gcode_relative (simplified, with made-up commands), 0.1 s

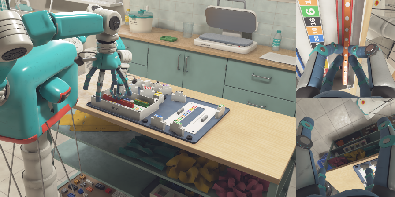R 391 -150 367, 0 0 -100, 0 100 0, 126, tips 0 -73 123, 72 0 123, 0 72 123, -72 0 123. L 227 416 80, -5 -20 -98, 46 -88 15, 16, tips 0 14 121, 14 0 122, 0 -15 122, -16 0 122. Base. Camera 739 -1026 756, -22 89 -40, 97 25 4

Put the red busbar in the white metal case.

T2 G91 G1 X0.3 Y-0.1 Z-8.4 A0.2 B-0.1 C0.0 S0.8
